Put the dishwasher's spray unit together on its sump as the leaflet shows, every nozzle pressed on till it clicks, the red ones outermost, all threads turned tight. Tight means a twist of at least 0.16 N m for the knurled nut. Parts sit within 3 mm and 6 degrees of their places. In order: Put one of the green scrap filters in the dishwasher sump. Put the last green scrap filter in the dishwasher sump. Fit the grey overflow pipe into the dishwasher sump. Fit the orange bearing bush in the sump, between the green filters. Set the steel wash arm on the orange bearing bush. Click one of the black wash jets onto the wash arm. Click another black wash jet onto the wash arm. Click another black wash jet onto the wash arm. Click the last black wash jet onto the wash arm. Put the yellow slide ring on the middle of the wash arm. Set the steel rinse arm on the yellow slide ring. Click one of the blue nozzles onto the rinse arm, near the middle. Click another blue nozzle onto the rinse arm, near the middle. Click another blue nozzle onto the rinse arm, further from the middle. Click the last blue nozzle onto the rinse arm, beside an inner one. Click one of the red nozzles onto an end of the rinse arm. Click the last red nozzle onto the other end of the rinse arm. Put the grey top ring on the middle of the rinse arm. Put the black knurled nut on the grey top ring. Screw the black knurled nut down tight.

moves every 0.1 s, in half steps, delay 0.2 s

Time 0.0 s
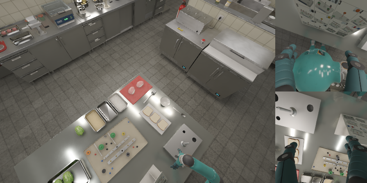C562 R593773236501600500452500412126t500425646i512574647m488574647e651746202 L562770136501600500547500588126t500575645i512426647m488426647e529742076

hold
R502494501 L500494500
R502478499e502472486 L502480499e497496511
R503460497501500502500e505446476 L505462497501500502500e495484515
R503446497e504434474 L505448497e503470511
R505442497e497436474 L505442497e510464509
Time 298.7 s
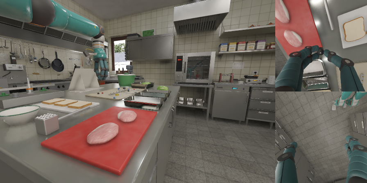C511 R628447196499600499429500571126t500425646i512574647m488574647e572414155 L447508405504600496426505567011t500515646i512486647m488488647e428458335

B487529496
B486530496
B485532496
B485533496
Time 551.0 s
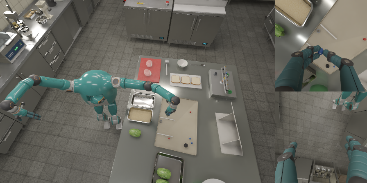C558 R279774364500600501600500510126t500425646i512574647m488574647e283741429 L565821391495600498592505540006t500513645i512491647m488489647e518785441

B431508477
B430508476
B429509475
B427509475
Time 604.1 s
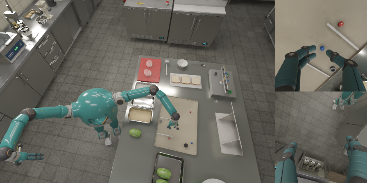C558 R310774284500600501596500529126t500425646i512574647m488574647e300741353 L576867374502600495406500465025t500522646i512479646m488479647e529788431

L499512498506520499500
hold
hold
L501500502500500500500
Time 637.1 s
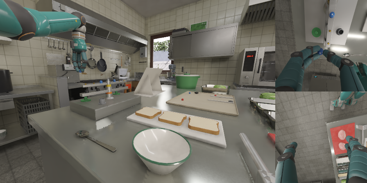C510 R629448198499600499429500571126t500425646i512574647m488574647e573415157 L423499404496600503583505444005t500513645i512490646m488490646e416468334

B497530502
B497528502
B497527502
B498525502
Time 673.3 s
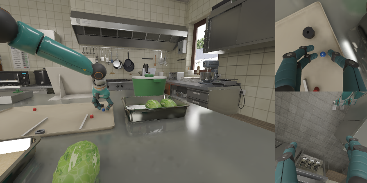C511 R629447194499600499430500571126t500425646i512574647m488574647e572414153 L449552404490586550597521484032t500527646i512474647m488482646e407470328

Lt500497500m500499500
hold
hold
L500478500
L498458500498498500500
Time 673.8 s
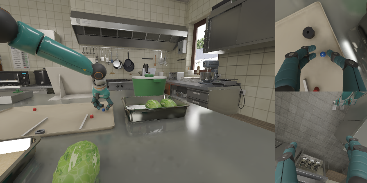C511 R629447194499600499430500571126t500425646i512574647m488574647e572414153 L449552404490586550597521484027t500523646i512478647m488479647e407470328

L498462500488498500500
L500480500476500498500
L504488502468502496500
L504486502468502496500
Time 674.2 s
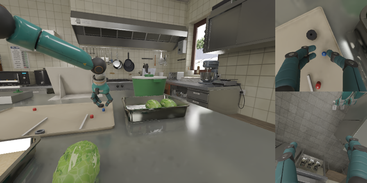C511 R629447194499600499430500571126t500425646i512574647m488574647e572414153 L449546404489587549597521485027t500523645i512478647m488479647e406468327

L504488500468502496500
L506490498468500496500
L506500498468500496500
L502508498470500498500
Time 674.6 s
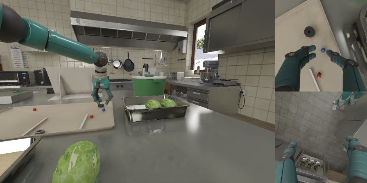C511 R630447198499600499430500571126t500425646i512574647m488574647e574414157 L451543408492596526597513480027t500523645i512478647m488479647e413470334

L500512500476500498500
L500510500484500498500
hold
L500500500498500500500
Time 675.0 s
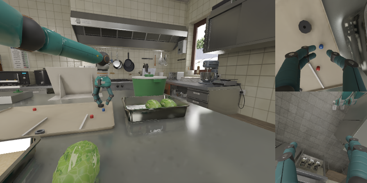C511 R629447194499600499430500571126t500425646i512574647m488574647e572414153 L450543403494600506597507478027t500523645i512478647m488479647e422475334

hold
hold
L498514504
L498528506
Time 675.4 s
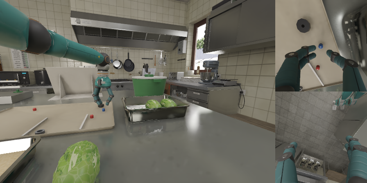C511 R629447194499600499430500571126t500425646i512574647m488574647e572414153 L451544403495600501597505477027t500523645i512478647m488479647e424476335

L498536504
L498536502
L500528500
L500518500
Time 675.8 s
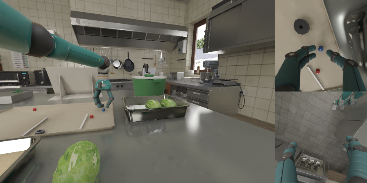C511 R629447194499600499430500571126t500425646i512574647m488574647e572414153 L450548404495600501597505477027t500523645i512478647m488479647e426479335

L500508500
hold
hold
hold
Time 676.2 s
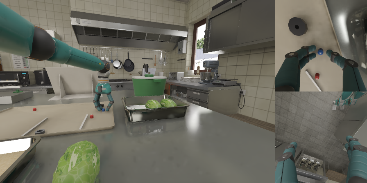C511 R629447194499600499430500571126t500425646i512574647m488574647e572414153 L450553404495600501597505477027t500523645i512478647m488479647e426481335

L500502500t500496500i500505500m500505500
L500500498
Li500505500m500505500
Lt500496500i500505500m500505500
Lt500496501i500505500m500505500
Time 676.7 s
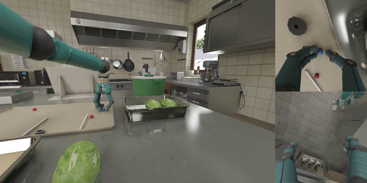C511 R629447194499600499430500571126t500425646i512574647m488574647e572414153 L450553404495600501597505477020t500519645i512482647m488483647e426481335

Li500505500m500505500
Lt500496500i500506500m500505500
Lt500494500i500506500m500505500
Li500506500m500505500
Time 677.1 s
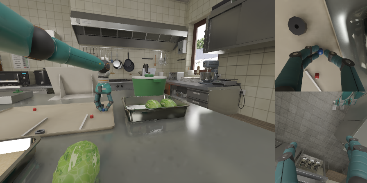C511 R629447194499600499430500571126t500425646i512574647m488574647e572414153 L450553404495600501597505477011t500516646i512487647m488488647e426480335

Lt500498499i500502499m500501499
L498500500t500495498i500504498m500504498
L498492500t500493496i500506497m500505497
L500480500
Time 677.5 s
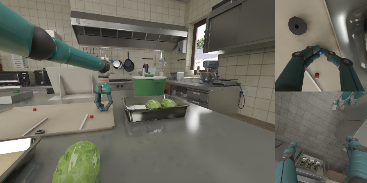C511 R629447194499600499430500571126t500425646i512574647m488574647e572414153 L450553404495600501597505477007t500514646i512490648m488490647e426480335

L502460500t500492497m500505498
L500444500t500493498
L500422500
L500404500
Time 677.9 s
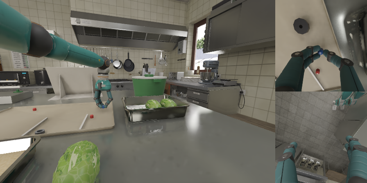C511 R629447194499600499430500571126t500425646i512574647m488574647e572414153 L450548403495600501597505477005t500513645i512490647m488491646e425478335

L500394500
L498392500
L500394500
L500394500
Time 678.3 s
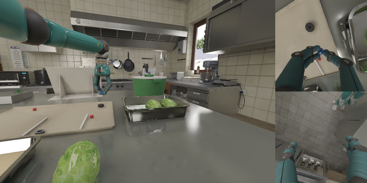C511 R629447194499600499430500571126t500425646i512574647m488574647e572414153 L450526404495600502597505477005t500513646i512490647m488491646e424470334

L500394498
L500402498
L500440498
hold
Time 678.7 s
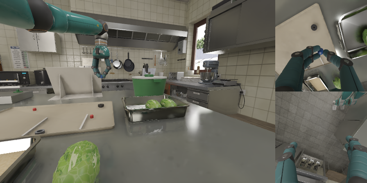C511 R629447194499600499430500571126t500425646i512574647m488574647e572414153 L450505404495600502597505477005t500513646i512490647m488491646e428461334

L500500502
hold
L500500500
hold
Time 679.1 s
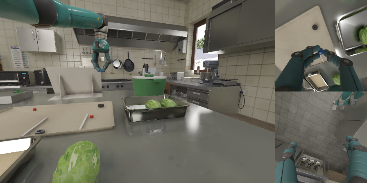C511 R629447194499600499430500571126t500425646i512574647m488574647e572414153 L450498404495600501597505477005t500513646i512490647m488491646e431458334

B498500499
B495500498
B491500496
B487500495
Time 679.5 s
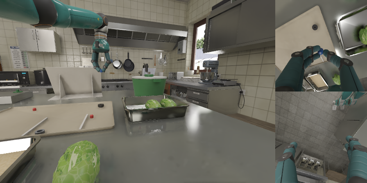C511 R629447194499600499430500571126t500425646i512574647m488574647e572414153 L450498404495600501597505477005t500513646i512490647m488491646e431458334

B484500493
Lt500493497i500507497m500504499 B480500492
B476501490
B473501489
